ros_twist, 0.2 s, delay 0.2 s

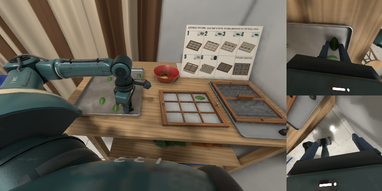R 418 -360 129, 0 0 -100, 0 -100 0, 110. L 334 271 20, 1 1 -100, -94 -34 -1, 32. Base. Head 32 44. Camera 99 43 406, 61 38 -70, 53 -85 0

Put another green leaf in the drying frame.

right_twist: {linear: {x: 0.000, y: 0.000, z: 0.000}, angular: {x: 0.00, y: 0.00, z: 0.00}}
right_gripper: {position: 0.110}
left_twist: {linear: {x: 0.000, y: -0.001, z: -0.015}, angular: {x: 0.00, y: 0.00, z: 0.00}}
left_gripper: {position: 0.040}
cmd_vel: {linear: {x: 0.000, y: 0.000}, angular: {z: 0.00}}
head: {pan: 0.00, tilt: 0.00}
